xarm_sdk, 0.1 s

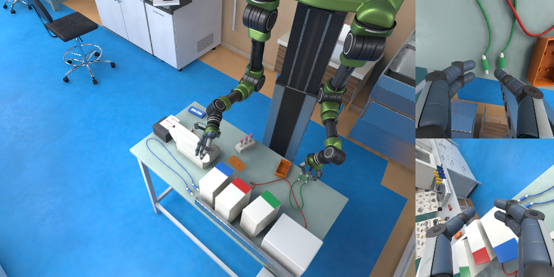R 597 -221 1153, 78 0 -63, -50 -61 -62, 30, tips 0 -24 145, 12 24 147, -12 23 147. L 278 248 929, -2 5 -100, -11 -99 -4, 30, tips 0 24 145, 12 -23 146, -12 -24 147. Base. Camera 1249 206 2206, -55 -33 -77, -51 86 0
right.set_servo_cartesian([597.0, -221.1, 1153.1, -135.4, -28.0, -64.4])
right.set_gripper_position(203)
right.move_thumb(0.0, -23.7, 145.2)
right.move_index(11.5, 23.6, 146.6)
right.move_middle(-11.5, 23.2, 146.6)
left.set_servo_cartesian([278.0, 247.7, 929.0, -177.4, 1.3, -6.3])
left.set_gripper_position(205)
left.move_thumb(0.0, 24.2, 145.4)
left.move_index(11.5, -23.2, 146.5)
left.move_middle(-11.5, -23.5, 146.6)
base.move(0.0, 0.0, 0.0)

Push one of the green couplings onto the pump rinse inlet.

right.set_servo_cartesian([596.9, -221.3, 1153.1, -135.4, -28.0, -64.4])
right.set_gripper_position(205)
right.move_thumb(0.0, -24.0, 145.3)
right.move_index(11.5, 23.6, 146.5)
right.move_middle(-11.5, 23.3, 146.6)
left.set_servo_cartesian([275.8, 250.0, 913.6, -177.6, 2.5, -4.9])
left.set_gripper_position(203)
left.move_thumb(0.0, 24.0, 145.3)
left.move_index(11.5, -22.9, 146.4)
left.move_middle(-11.5, -23.9, 146.7)
